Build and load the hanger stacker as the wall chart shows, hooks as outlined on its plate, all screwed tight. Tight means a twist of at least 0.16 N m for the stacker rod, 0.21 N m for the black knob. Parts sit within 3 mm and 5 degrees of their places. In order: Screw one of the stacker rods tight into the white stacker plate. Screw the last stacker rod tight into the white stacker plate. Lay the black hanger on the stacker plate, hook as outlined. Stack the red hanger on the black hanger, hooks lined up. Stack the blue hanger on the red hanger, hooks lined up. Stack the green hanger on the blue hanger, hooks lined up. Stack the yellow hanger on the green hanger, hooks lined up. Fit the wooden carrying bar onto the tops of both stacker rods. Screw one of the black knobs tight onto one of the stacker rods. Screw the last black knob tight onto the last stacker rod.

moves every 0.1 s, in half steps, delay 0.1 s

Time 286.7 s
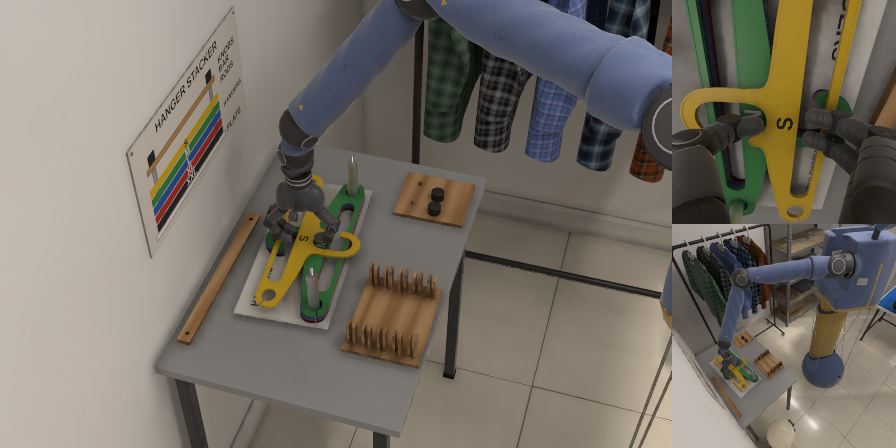C545 R466918664501600500403501523048t500464659i515534661m485535661e534742646

R504498499
hold
hold
hold
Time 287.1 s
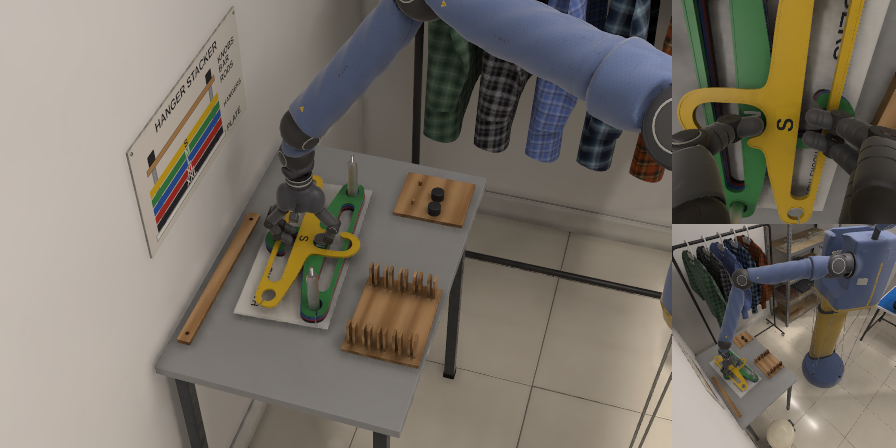C545 R466918664500600500403500523048t500464659i515534661m485535661e534743646

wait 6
R502498500
hold
hold
R504498499
hold
hold
hold
Rt500504499i500496499m500495499
hold
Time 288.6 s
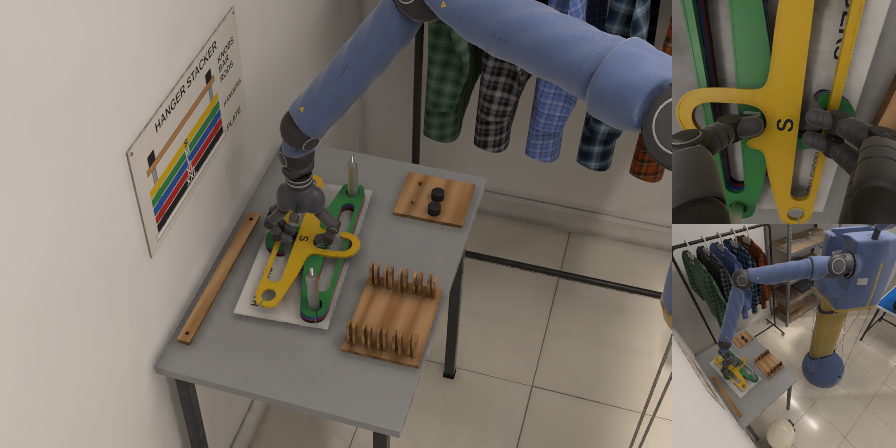C545 R466919664500600500403500523048t500464659i515534661m485535661e533743646

hold
R502496500t500506500i500495500m500495500
Ri500495500m500495500
Rt500499500i500495500m500500501
